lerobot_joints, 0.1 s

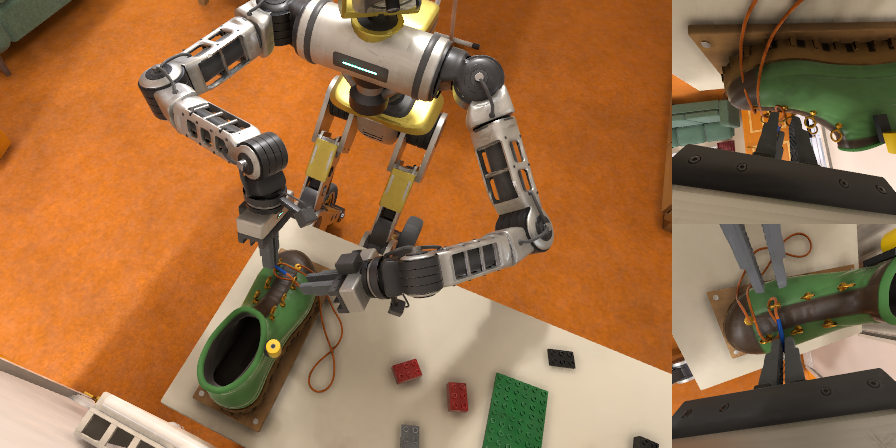R joints 90 16 -77 90 74 -88 -20, 506 11 140, 33 16 -93, 94 2 33, 5. L joints 52 42 -40 97 -83 67 -62, 510 95 125, 21 -80 -56, 94 1 34, 16. Torso joints 236. Base. Camera 793 255 862, -48 -20 -85, -43 90 3
{"right_j1.pos": 89.5, "right_j2.pos": 16.1, "right_j3.pos": -77.3, "right_j4.pos": 90.4, "right_j5.pos": 73.7, "right_j6.pos": -88.3, "right_j7.pos": -20.0, "right_grip.pos": 4, "left_j1.pos": 51.7, "left_j2.pos": 41.6, "left_j3.pos": -40.0, "left_j4.pos": 96.8, "left_j5.pos": -83.3, "left_j6.pos": 67.2, "left_j7.pos": -62.1, "left_grip.pos": 14, "t1.pos": 235.9, "forward.pos": 0.0, "left.pos": 0.0, "turn_left.pos": 0.0}

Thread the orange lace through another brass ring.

{"right_j1.pos": 86.9, "right_j2.pos": 18.9, "right_j3.pos": -73.8, "right_j4.pos": 90.8, "right_j5.pos": 75.4, "right_j6.pos": -82.9, "right_j7.pos": -23.6, "right_grip.pos": 0, "left_j1.pos": 58.8, "left_j2.pos": 39.8, "left_j3.pos": -44.5, "left_j4.pos": 98.1, "left_j5.pos": -90.0, "left_j6.pos": 71.2, "left_j7.pos": -52.6, "left_grip.pos": 14, "t1.pos": 235.9, "forward.pos": 0.0, "left.pos": 0.0, "turn_left.pos": 0.0}
